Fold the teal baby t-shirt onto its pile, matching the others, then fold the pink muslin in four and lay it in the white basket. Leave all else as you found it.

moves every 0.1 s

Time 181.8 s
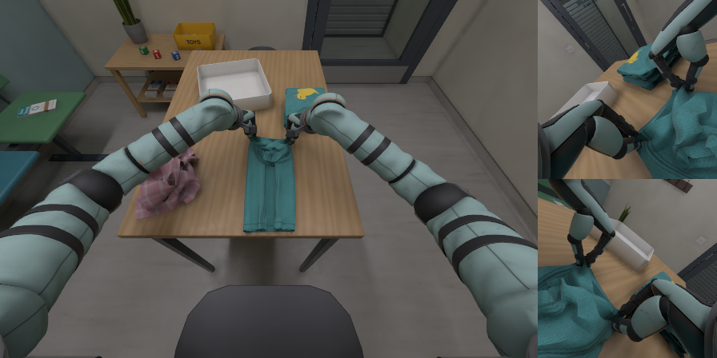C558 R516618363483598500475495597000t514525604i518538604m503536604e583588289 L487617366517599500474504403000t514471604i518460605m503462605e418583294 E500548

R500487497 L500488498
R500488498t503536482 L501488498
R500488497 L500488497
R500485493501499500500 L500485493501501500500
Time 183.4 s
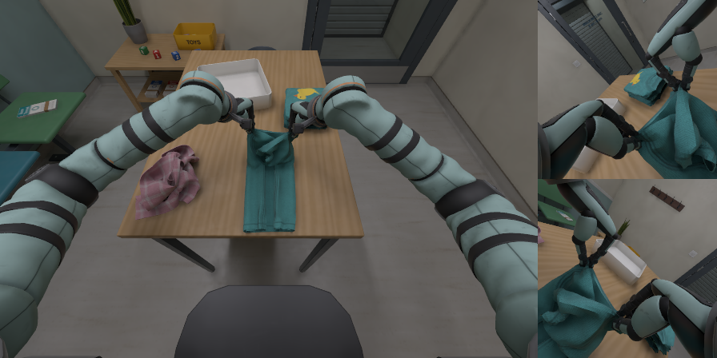C558 R516599351483598507471488595000t515526604i518538604m503536604e590584289 L487598353517598507469512406000t514471604i518460605m503463605e410578293 E500548

R500489482502499499500 L500490483502501500500
R500490483502499500500 L500490483
R500490484502499500500e503503496 L500489483501501500500
R500489484 L500489483502501500500
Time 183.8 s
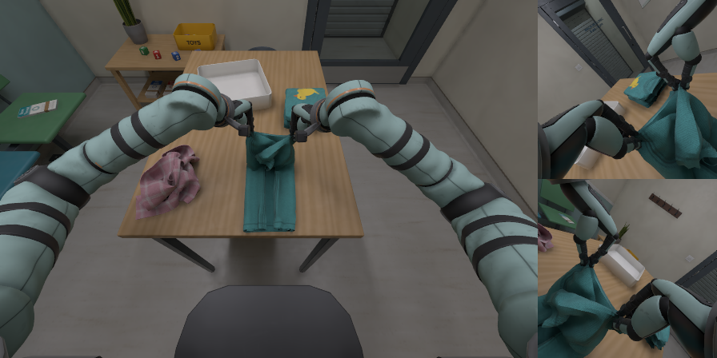C558 R516595345483598510470485594000t515526604i518538604m503536604e592584287 L487595348517598509468514406000t514471604i518460605m503463605e407577292 E500548

R499490484501499500500 L500490484
R499494489 L500494490
R500497496
hold
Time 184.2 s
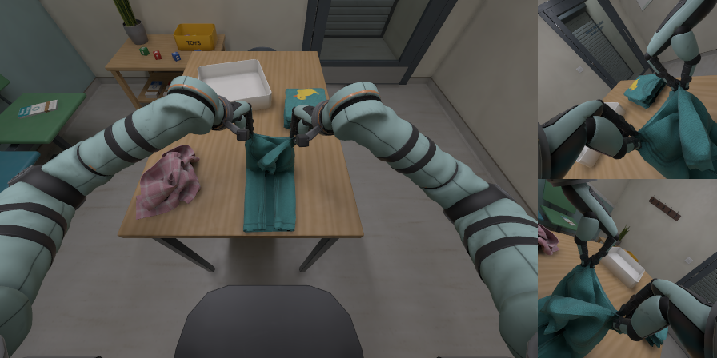C558 R516593341483598511469484594000t515526604i518538604m503536604e593584287 L487593344517598510468515406000t514471604i518460605m503463605e405576292 E500548

hold
hold
hold
B492500500
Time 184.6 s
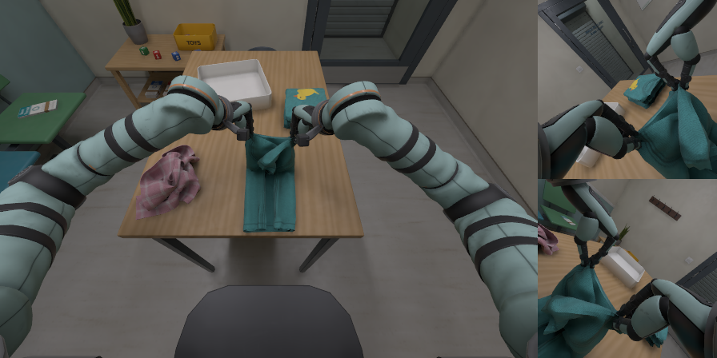C558 R516593341483598510469485594000t515526604i518538604m503536604e593584287 L487593344517598510468515406000t514471604i518460605m503463605e405576292 E500548

B477500500
R500496495501500500500 B464500500
L500493491 B460500500
R500496494 B464500500
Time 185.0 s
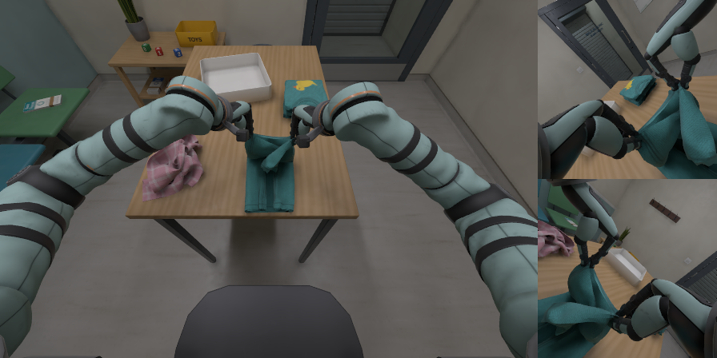C558 R516592340483598511469484594000t515526604i518538604m503536604e594584287 L487592343517598510468515407000t514471604i518460605m503463604e405576291 E500548

B478500500
hold
hold
hold
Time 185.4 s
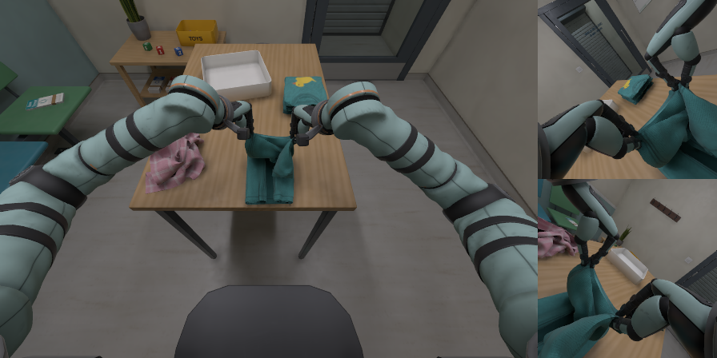C558 R516594341483598510469485594000t515526604i518538604m503536604e593584286 L487593344517598509468515406000t514471604i518460605m503463604e406576291 E500548

hold
hold
hold
hold
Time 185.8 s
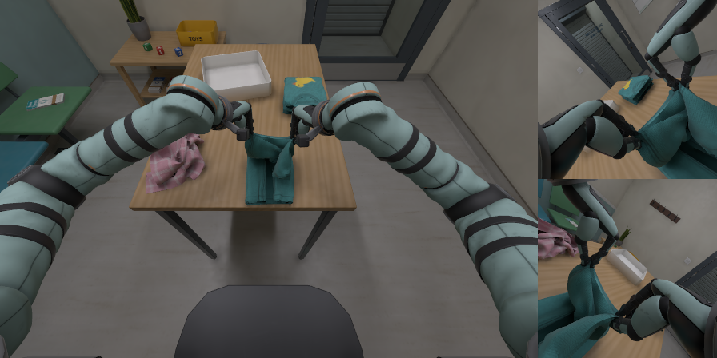C558 R516593341483598511469484594000t515526604i518538604m503536604e593584288 L487592344517598510468515407000t514471604i518460605m503463604e405576292 E500548

hold
hold
hold
hold
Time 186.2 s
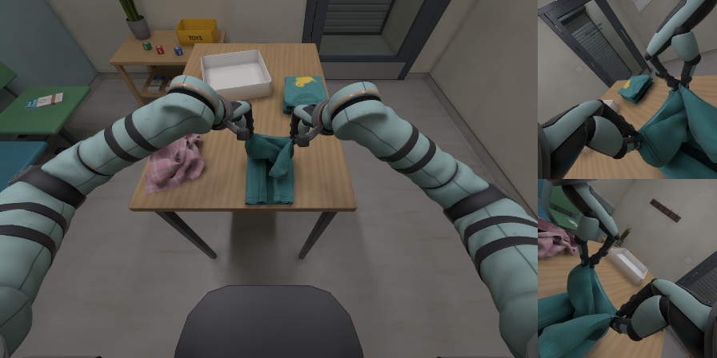C558 R516593341483598511469484594000t515526604i518538604m503536604e593584287 L487592344517598510468515406000t514471604i518460605m503463604e405576292 E500548

hold
R499501491502499500500 L499502491502501500500
R499505484504498500500 L498505483504502500500
R499506481505498499500 L498506480505503501500
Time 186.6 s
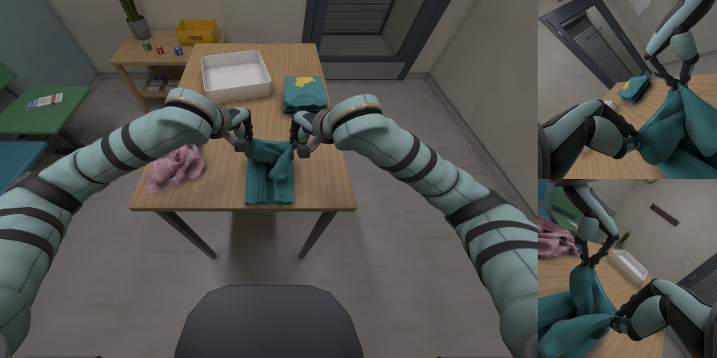C558 R515595337483597514467481592000t515526604i518538604m503536604e594586285 L486594339518598514466519408000t514471604i518460605m503463604e404578290 E500548

R498505481505498499500 L499506480506503501500
R498505482505498500500 L499506480505502500500
R498506482505498500500 L498507481505502500500
R499508483504498499500 L499509482504502501500
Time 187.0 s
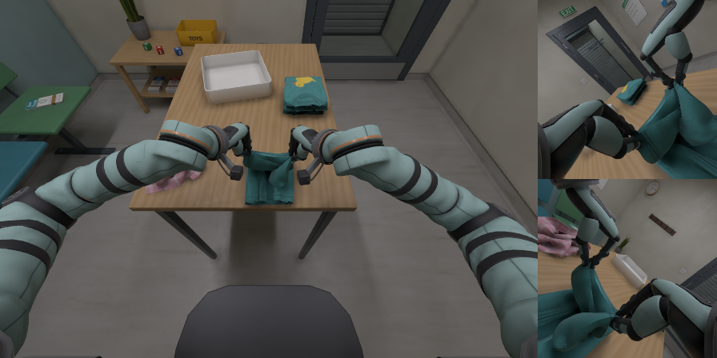C558 R515598329483596522464474590000t515526604i518538604m503536604e596590281 L486598332517596521463526411000t514471604i518460605m503463604e400583285 E500548

R500510484503498499500 L500510483503502501500
R500511484503499500500 L500511484503501500500m501511493
R500511483503499500500 L500511484503501500500
R500511483503499499500 L500511483503501501500
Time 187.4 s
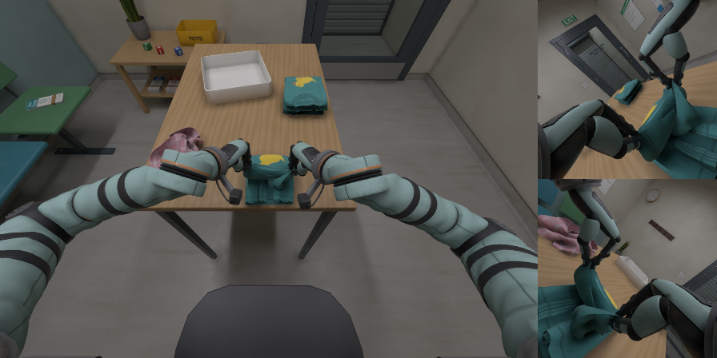C558 R515603323483595526462470588000t515526604i518539604m503536604e598595275 L486603325517595525461530413000t514471604i518460605m504463604e398588280 E500548

R500511485503499499500 L500511484503501501500m501511493
R500506490 L500506490
hold
hold
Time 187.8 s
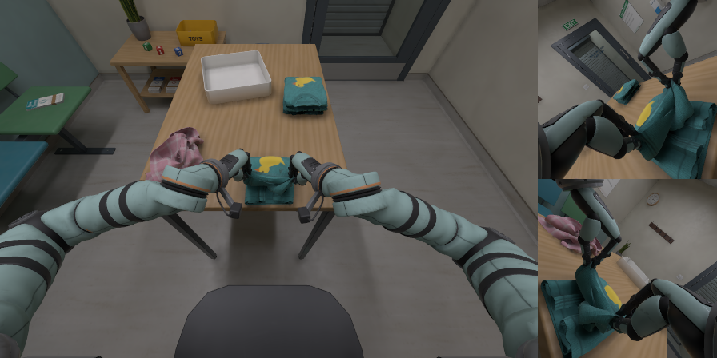C558 R515606320484595528462468587000t515526604i518539604m503536604e599598271 L486606322517595527460532414000t514471604i518460605m504463604e398591277 E500548

hold
hold
R500501497 L500501497
R500504495 L500504495501500500500
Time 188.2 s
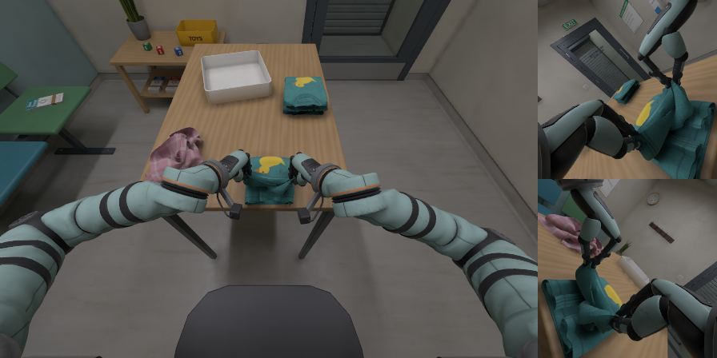C558 R515607319484595528462468587000t515526604i518539604m503536604e599598271 L486606321517595527460532414000t514471604i518460605m504463604e398591277 E500548

R500505494 L500505494
R500505494 L499505494
R500505495 L499505495
R500505495 L500505495
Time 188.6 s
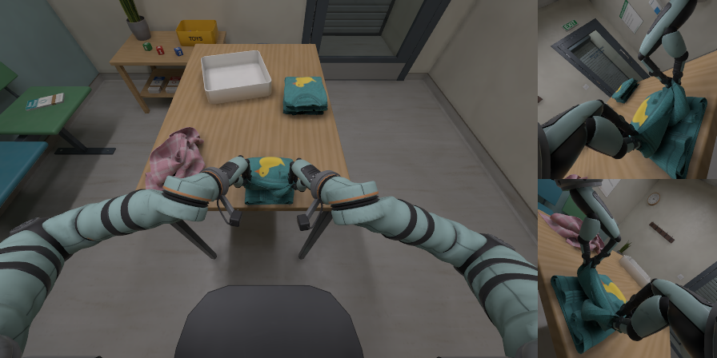C558 R515609317484595527462468587000t515526604i518539604m503536604e599600268 L485609319517595528460532414000t514471604i518460605m504463604e397593274 E500548

R501505494 L500505493499500500500
R501504492499500500500 L500504492
R501503492 L499504492499500500500
R500504492499500500500 L499504492498500500500
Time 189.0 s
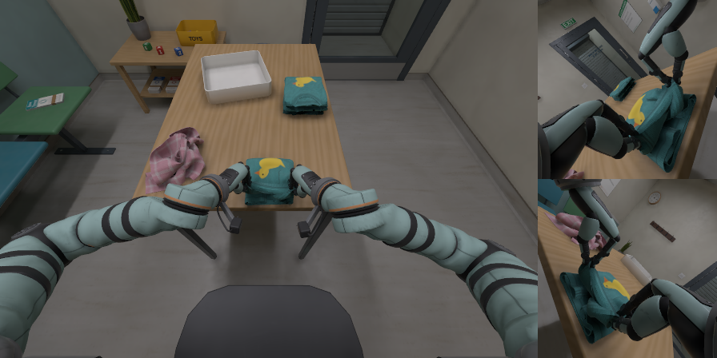C558 R515612314484595527462469587000t515526604i518539604m503536604e600601266 L485612316517595526460531413000t514471604i518460605m504463604e397595272 E500548

R500504492498500500500 L500504492498501500500
R500503492 L500503493
R500502495 L499501495499500500500
hold
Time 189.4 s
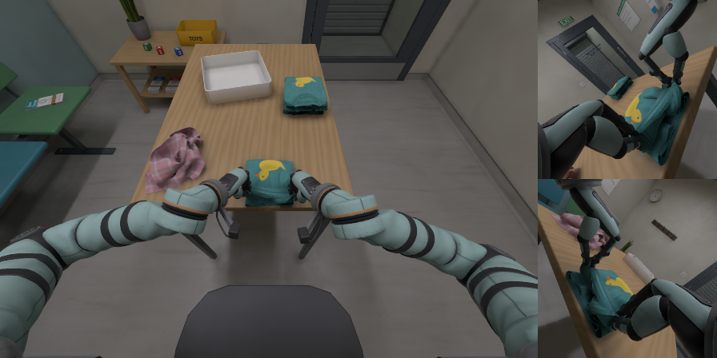C558 R515614312483595525462471588000t515526604i518539604m503536604e600603264 L485613314517596524460529413000t514471604i518460605m504463604e396596271 E500548

L500499499
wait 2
R500500498499499500500 L501500498
R499501497498499500500 L501502496498500500500
R498502496498500500500 L501502496
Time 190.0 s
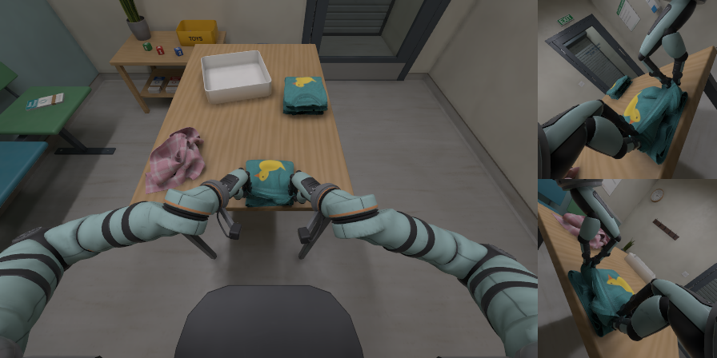C558 R515614312483596523461472588000t515526604i518539604m503536604e600602264 L485614313517596523460528413000t514471604i518460605m504463604e397596271 E500548

R498502497498500500500 L501502497498501500500
R499500498 L500501497
hold
hold
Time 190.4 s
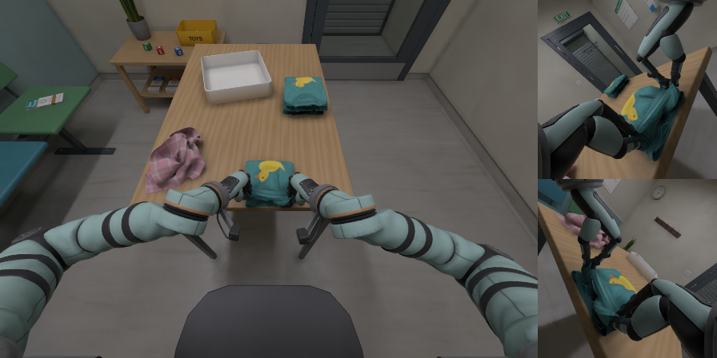C558 R514615311483596521461474588000t515526604i518539604m503536604e599603264 L486615313518596521459526413000t514471604i518460605m504463604e397596270 E500548

hold
R501499497t502532485i497481489m501493496 L500499498t503468484i496521488m501507495
R501499496t500517494i499499499m500507500 L500499496t500485494i499504497m500494500
R501498495t498497500i500517502m500522502 L499498495t499506500i500485501m500477503
R501498495t498488500i500521501m500525501 L499498495t499515500i500479500m500476501
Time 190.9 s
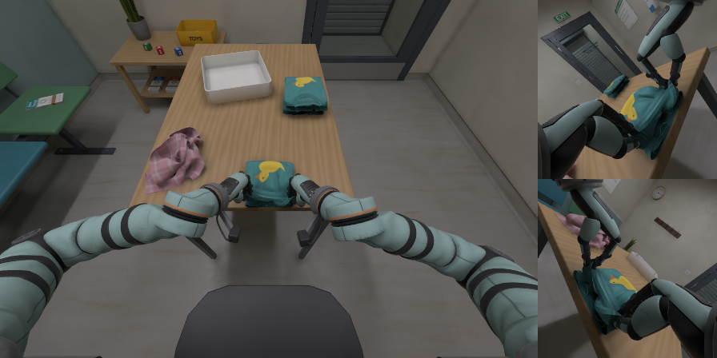C558 R514615310483596521461474588002t514529603i518543605m503544605e600603263 L485615312518596521459526413000t514469604i518456605m503456605e396597270 E500548

R501499496t498483501i500523499m500522500 L499498495t499519500i499480499m501479499
R500499496t499488501i500515499m500511500 L500499496t499513500i499486499m500489498e499498501
R500499495t500496500i500506500m500504500 L500499496t500505500i499494500m500496500
R501499495 L499498496i500499501
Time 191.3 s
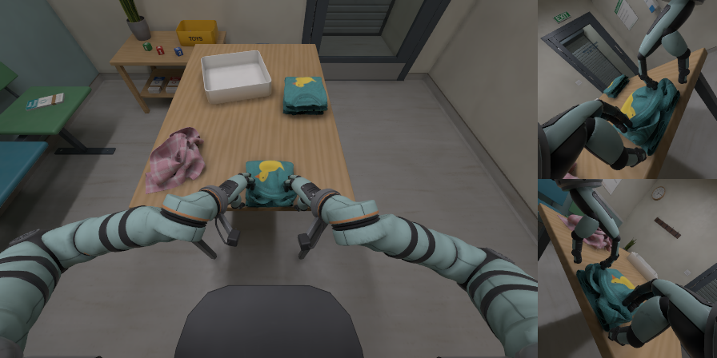C558 R515615308483596521461474588038t512514605i518565605m503564605e600604262 L485615310517596521459526413038t513486604i518436605m504436605e396597270 E500548

R501498495m500499500 L499498495t500499501
R501498496 L500499495t500499500
R500499496499500500500 L500499495t500499500
R500499495e502497502 L500498495499500500500
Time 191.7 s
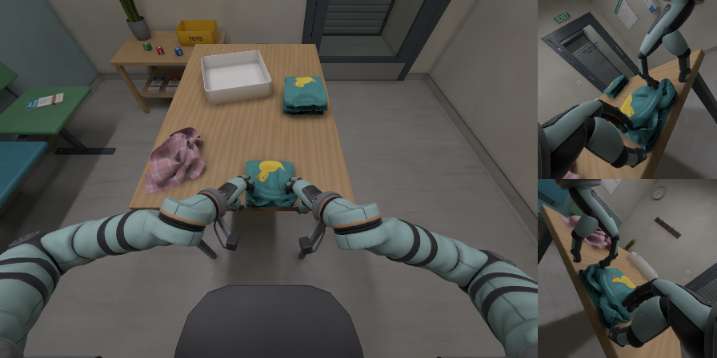C558 R515615307483596521461474588037t513515604i518564606m503564605e600604262 L485615309518596521459526413036t513485605i518436606m503436605e396597269 E500548

R500498495499500500500e502497502 L499498494
R500498495499499500500e501499500 L499498494499500500500
R500498495499499500500 L500499494498500500500
R501498495499500500500 L500499495
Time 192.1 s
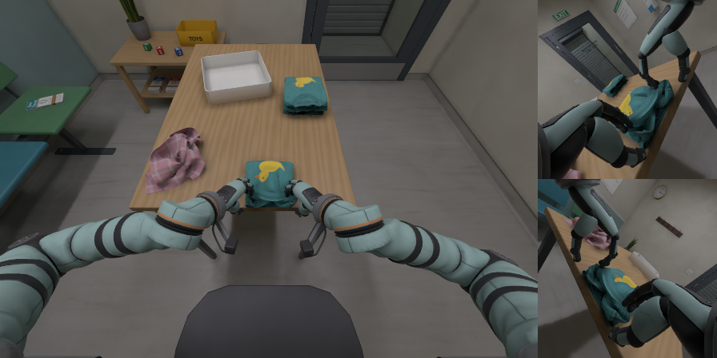C558 R515615305483597520460475588037t513515604i518564606m503563605e601604262 L484615306518597519459525412036t513485604i518436606m503436605e396597268 E500548

R501499495498500500500 L500498495
R500499495 L500498495499500500500
L500498496
hold
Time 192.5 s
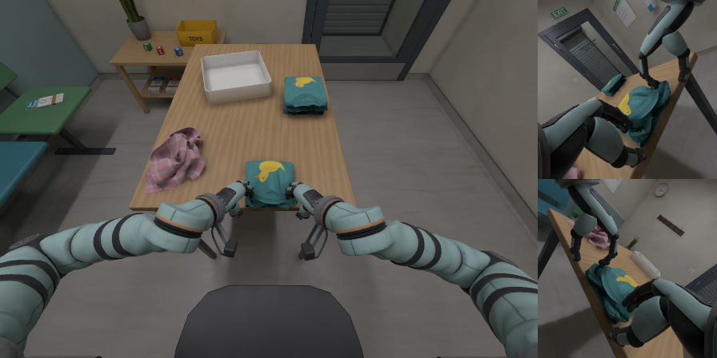C558 R515615303483597518460477589037t513515604i518564606m503563605e601604261 L484615304518597517459523412036t513485604i518436606m503436605e396598268 E500548

hold
hold
R500495499e496503495 L500496499e502502496
R500488498e490505484 L500488499e508505485
R500480498501500500500e486500477 L500480499501501500500e512503477
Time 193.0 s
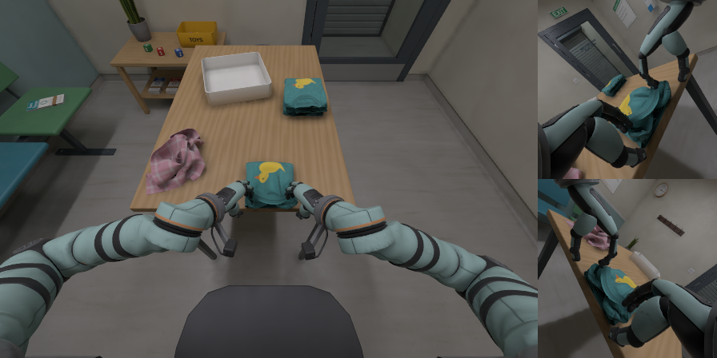C557 R515614304483597517460477589037t513515604i518564606m503563605e599606258 L484614305518597517459523412036t513485604i518436606m503436605e397600265 E500548

R500474498e483495477 L500475498e514499476
R500474498e482493480 L500474498e516497479
R500478500e484491483 L500477499e515495481
R500483500e486490482 L500483500500499501500e514493481
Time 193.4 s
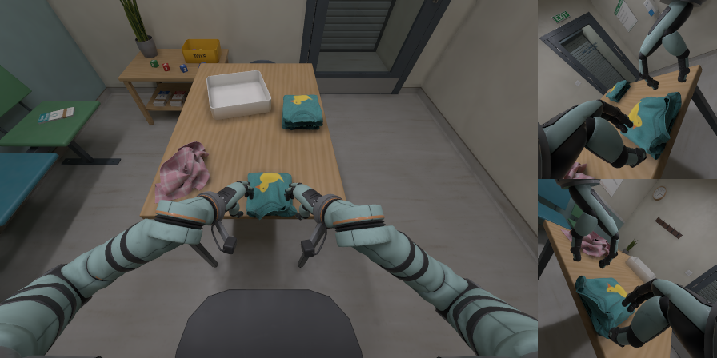C555 R515614310483597518460476589037t513515604i518564606m503563605e591615256 L484614311518597517458524412036t513485604i518436606m503436605e403610262 E500548

R500490500e488491480 L500490500e512494479
R500496499500500500500e491497485 L500496500500500500500e509500484
hold
hold
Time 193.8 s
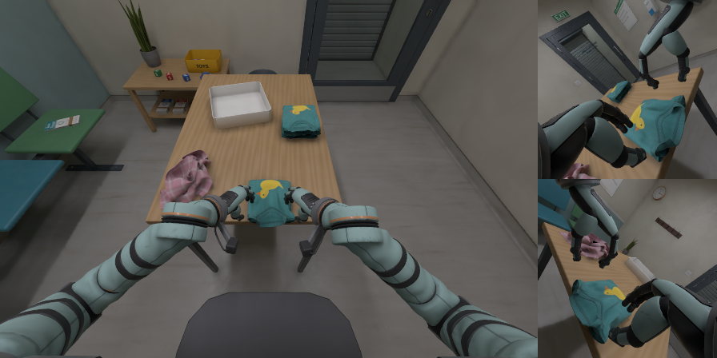C554 R515618312483597518460477589037t513515604i518564606m503563605e588618253 L484618314518597517459523412036t513485604i518436606m503436605e407615258 E500548

L500498500
R500498500
R500501499502501500500t500495500i500505500m500505500 L501501498502499500500t500505500i500495500m500495500
R499507499506502501500t500489500i500510500m500511500 L501507498506498499500t500510500i500490500m500490500
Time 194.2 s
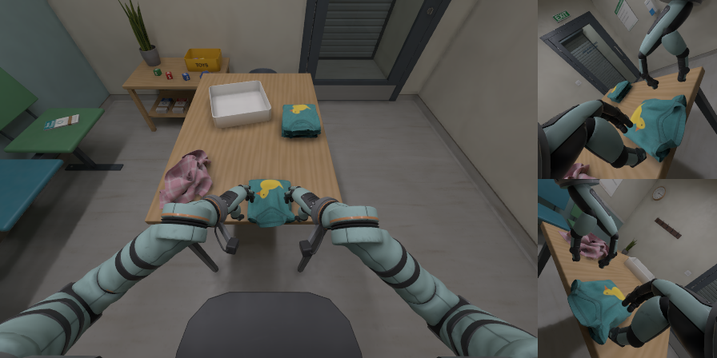C554 R515618312483597519461476589038t513514604i518565606m503564605e588618252 L485618313517597518459524412038t513486604i518436606m503435605e407615257 E500548

R499511499509503501500t500484500i500515500m500516500 L501511498509497499500t500515500i500485500m500485500
R499512499510503501500t500484500i500515500m500516500 L501512498511497499500t500516500i500484500m500484500
R499513499511503501500 L501513499511498499500
R500514499511503501500 L500514499511498499500
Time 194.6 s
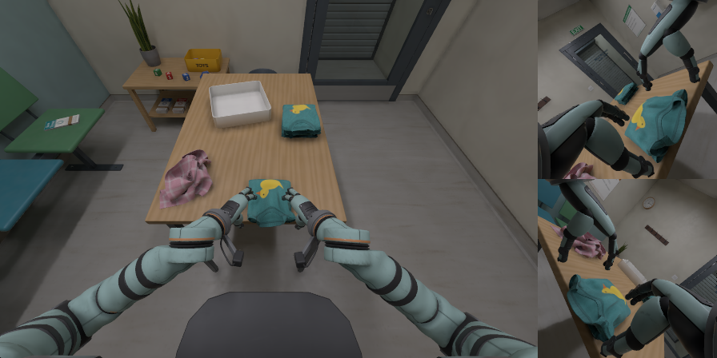C554 R515624313483593533465463586073t513497604i518582606m503582606e590619244 L485624314518593533463537415073t513503605i518417606m503418606e405617249 E500548

R500514500510502501500 L500514499511497499500
R499513500510502501500 L501513499511497499500
R499513500511503501500 L501513499510497499500
R499513499511503501500 L501513498510497499500
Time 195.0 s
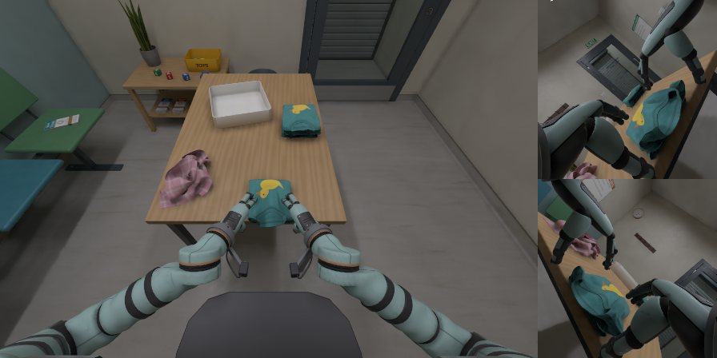C554 R515630314484586548469449580076t513495604i518583606m503584605e591620236 L485630314517586548467551420076t513505604i518416606m503416605e405618240 E500548

R499513499511503501500 L501513499511497498500
R499513500511503501500 L501513499511497498500
R499511500508502501500 L501511498509498499500e504502488
R499505499504501501500 Le501500496
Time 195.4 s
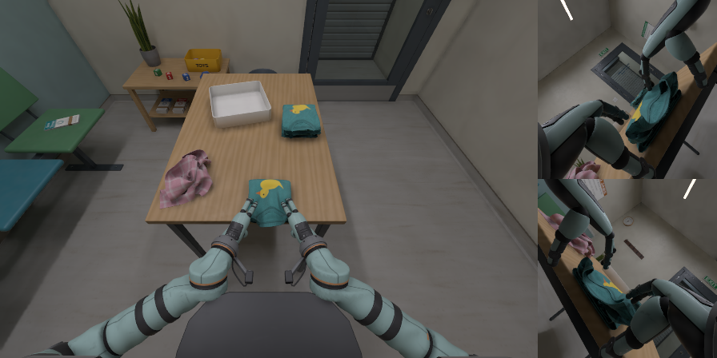C554 R514636315484578561473438573076t513495604i518583606m503584605e588621228 L486636315517578561472563428076t513505604i518416606m503416605e407620233 E500548

L500500500
hold
hold
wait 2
L500498499
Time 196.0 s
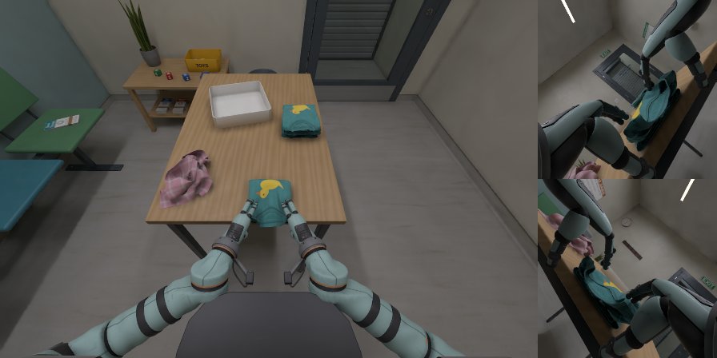C554 R514636314484577561473437573076t513495604i518583606m503584605e588622228 L486636315517577561472563428076t513505604i518416606m503416605e407620233 E500548

R501497499
L500498499
hold
hold
R499503500 L500502499
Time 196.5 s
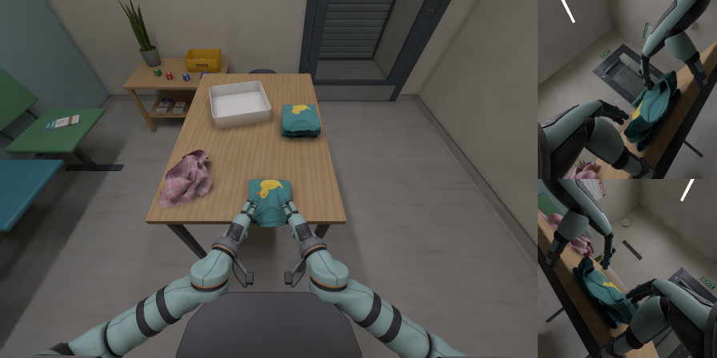C554 R514636314484577561473437573076t513495604i518583606m503584605e588622227 L486636315517577561472563428076t513505604i518416606m503416605e407620233 E500548

R499507500 L500506499
R500507499 L500508500
R500507499 L500508500
R500508500e501500502 L500507500
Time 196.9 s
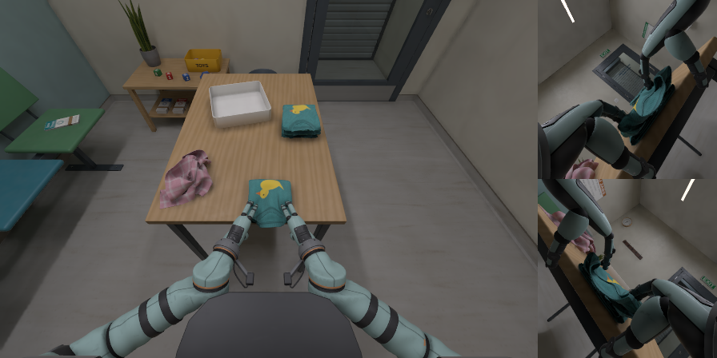C554 R514640315484577561473437573076t513495604i518583606m503584605e587622227 L486640315517577561472564428076t513505604i518416606m503416605e408620232 E500548

R500508500 L500507499
R500507500 L501508499
R499506499 L501507500
R500504499 L500504500
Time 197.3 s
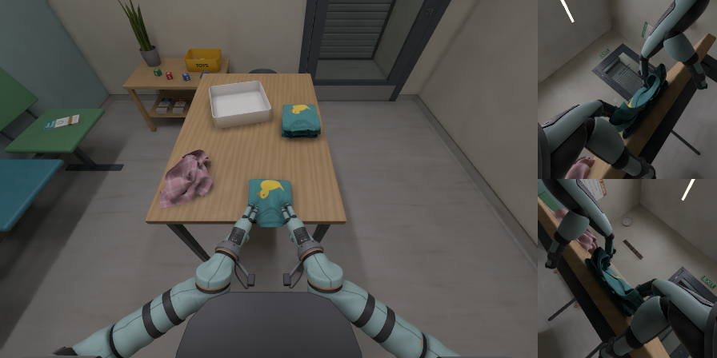C554 R514644315484577562473437573077t513495604i518584606m503584605e587622227 L486644315517577561472564428076t513505604i518416606m503416605e409621232 E500548

hold
hold
hold
R500499497i500499500 L500498497
R500499495 L500498494
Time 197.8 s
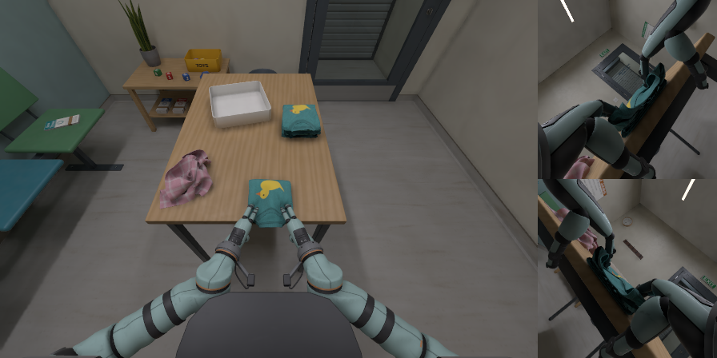C554 R514644314484577562473437573077t513495604i518584605m503584605e587622226 L486644314517577561472563428076t513505604i518416606m503416605e409621231 E500548

R499498494 L500499493
R499498493 L500499494
R500499493i500499500 L500498494
R500499494 L500498493
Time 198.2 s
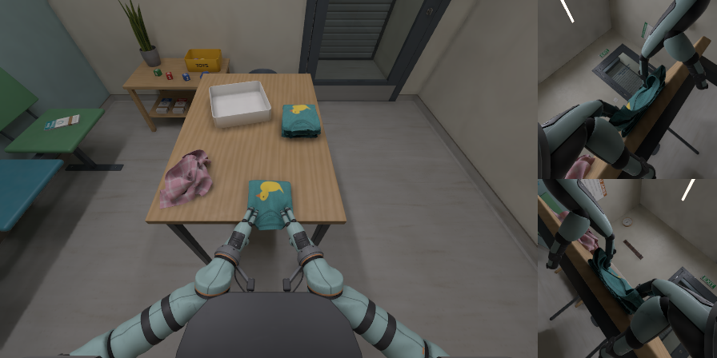C554 R514644312484577561473437573077t513495604i518584605m503584605e587622224 L486644312517577561472563428076t513505604i518416606m503416605e409621229 E500548

R500499494 L500499494
R500499494 L500499494
R500498494 L500498494e497499498
R500498494 L500498494
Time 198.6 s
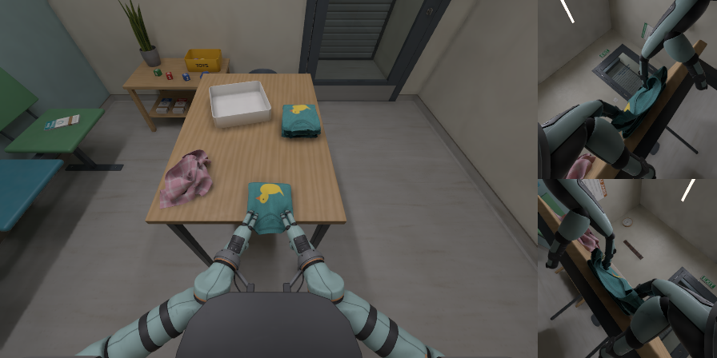C554 R514644309484577561473437573076t513495604i518583605m503584605e587621222 L486644309517577561472563428076t513505604i518416606m503416605e408620227 E500548

R500499496
hold
L500499499
hold
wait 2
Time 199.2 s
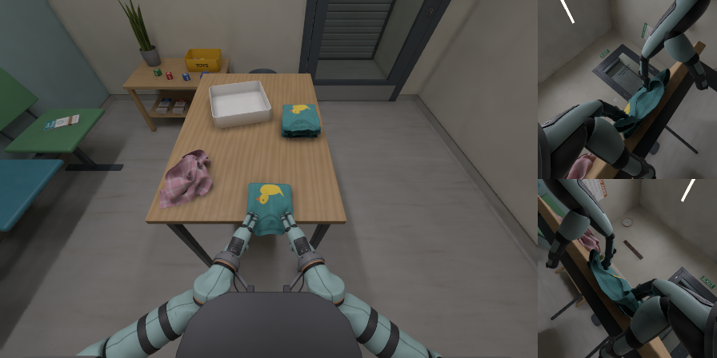C554 R514644308484577561473437573076t513495604i518583605m503584605e587621221 L486644308517577561472563428076t513505604i518416606m503416605e408620227 E500548

R501495500 L500495500
R501491500 L500491501
R501489501 L500490501
R500490502i500501500 L499490501
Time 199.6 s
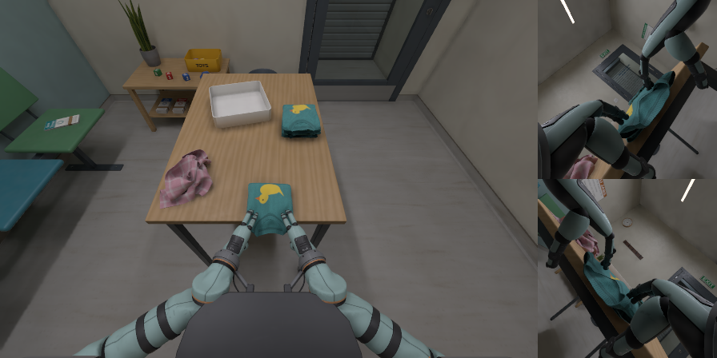C554 R514642309484577561473437573076t513495604i518583605m503584605e588621221 L486642309517577561472563428076t513505604i518416606m503416605e408620227 E500548

R500494505 L499493505
R500497507 L500497508
R500501505 L500502506
R500505502i500499500 L500505502
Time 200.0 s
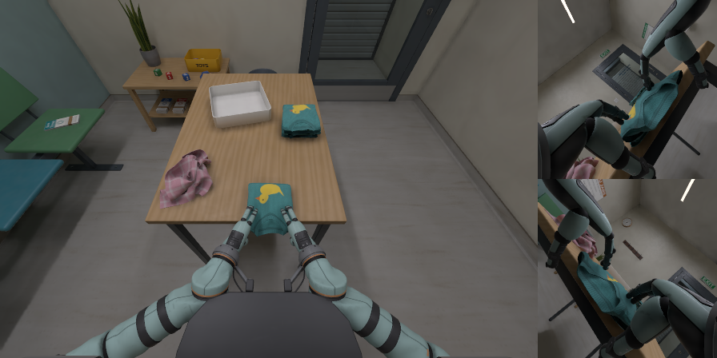C554 R514640311484577561473437573077t513495604i518584605m503584605e587622223 L486641311517577561472563428076t513505604i518416606m503416605e408620229 E500548

R500506500 L500506499
R500506499e502499502 L500506498
R500506499e502499502 L500506499
R500506499 L500505500
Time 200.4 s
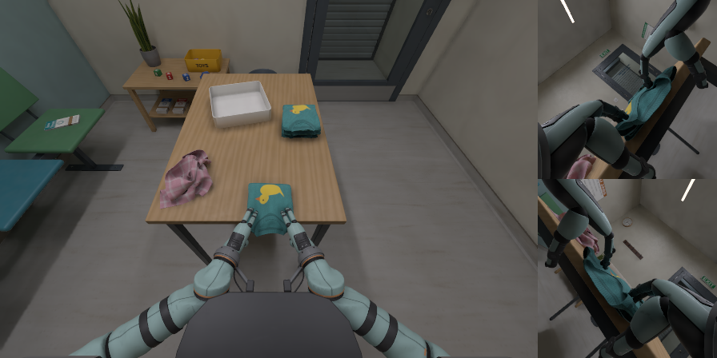C554 R514644311484577562473437573077t513495604i518584605m503584605e587622224 L486644312517577562472564428076t513505604i518416606m503416605e408621228 E500548

R500503498 L500503498
R500500496 L500501496
R500499495 L500499495
R500500495 L500498495
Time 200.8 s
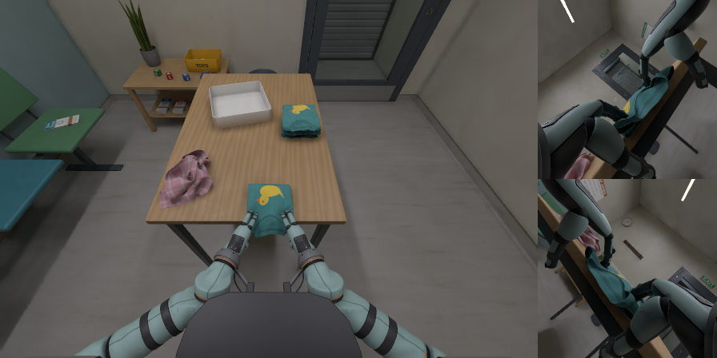C554 R514645310484577562473437573077t513495604i518584605m503584605e587622222 L486645311517577561472563428077t513505604i518416606m503416605e409621227 E500548

R500500495 L500499495i500501499e498499499
R500499495 L500499495e498499499
R500499495 L500499495e499500498
R500499495i500498501 L500499495
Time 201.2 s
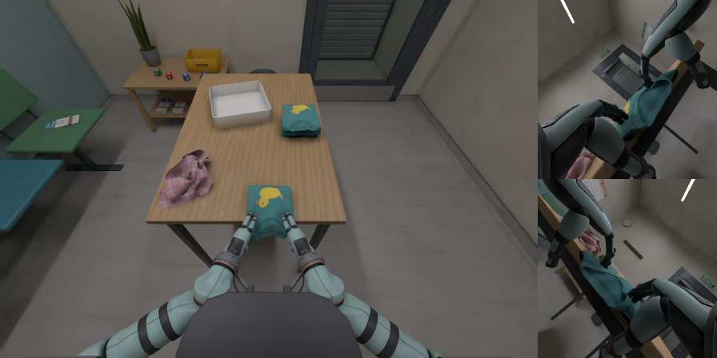C554 R514645308484577562473437573077t513495604i518584605m503584605e587621221 L486645308517577561472564428076t513505604i518417605m503416605e408620226 E500548

R500499495 L500499495
R500499495 L500499495i500500501
hold
hold
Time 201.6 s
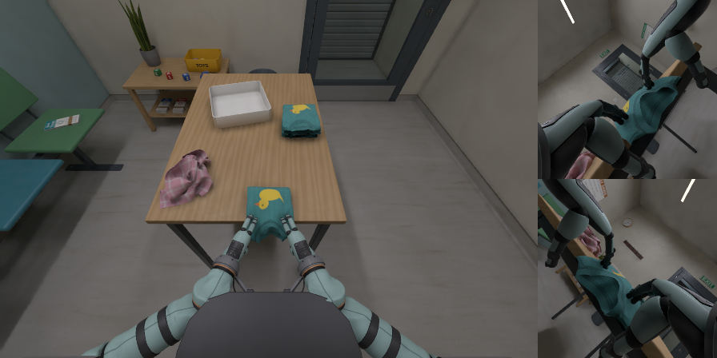C554 R514645307484577562473437573077t513495604i518584606m503584605e587621219 L485645307517577561472563428076t513505604i518416605m503416605e408620225 E500548

hold
Ri500498500
hold
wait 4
Rt500504500i500496500m500497500 L501499500t500497500i500503500m500503500
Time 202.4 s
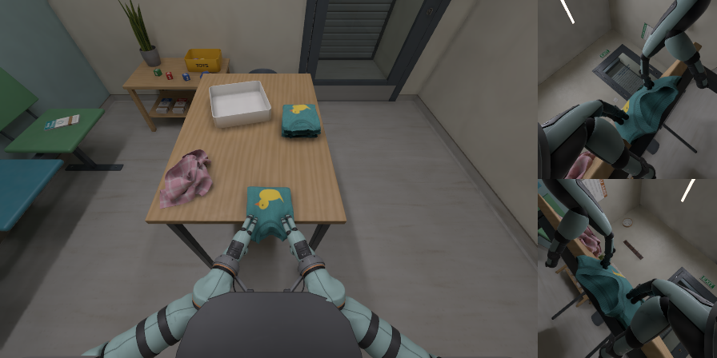C554 R514645307484577562473437573076t513495604i518583605m503584605e587621219 L486645307517577561472563428076t513505604i518416606m503416605e408620225 E500548

R499498500t500506500i500495500m500495500 L501498500t500495500i500504500m500504500
R499498501i500495500 L501497501t500495500i500504500m500505500
R499497502t500505500i500495500m500495500 L501497502t500495500i500504500m500505500
R499497502t500506500i500494500m500495500 L501497502t500495500i500504500m500505500
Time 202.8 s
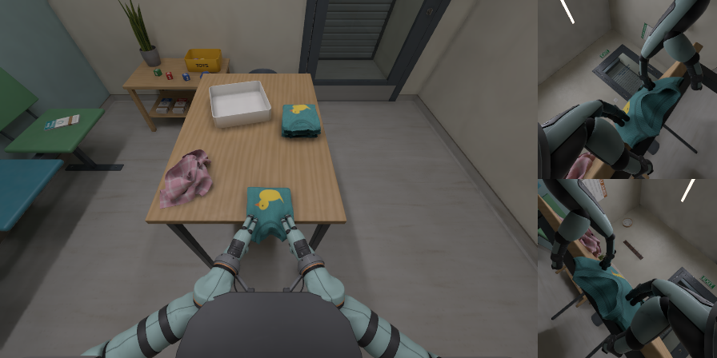C554 R513644307484577562473437573064t513502604i517578605m503578605e587621220 L486644307517577562472564428065t513499605i518421606m503421605e408620225 E500548

R499497502t500506500i500494500m500495500 L501497502t500495500i500504500m500505500
R499497502t500505500i500494500m500495500 L501497502t500495500i500504500m500505500
R499497502t500505500i500494500m500495500 L501497502t500496500i500504500m500505500
R499497502t500505500i500494500m500495500 L501497501t500496500i500504500m500505500
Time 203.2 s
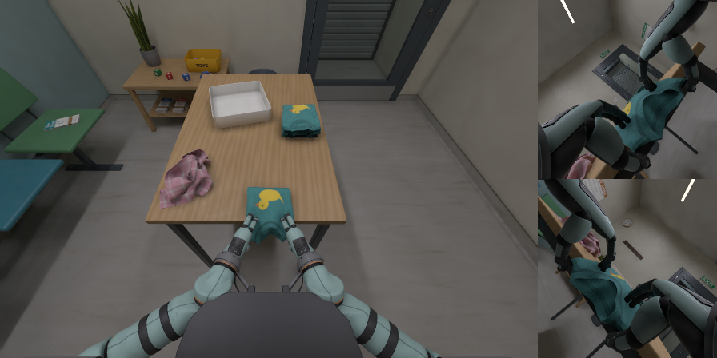C554 R513644308484577561473437573052t513508604i517573605m503573605e587622221 L486644308517577561472564428054t513493605i518426606m503427605e409621226 E500548

R500497502t500505500i500494500m500495500 L500497501t500496500i500504500m500505500
R500497502t500504500i500494500m500495500 L500497502t500496500i500504500m500505500
R499497502t500504500i500494500m500495500 L501497502t500496500i500504500m500505500
R499497502t500504500m500495500 L501496502t500496500i500504500m500505500
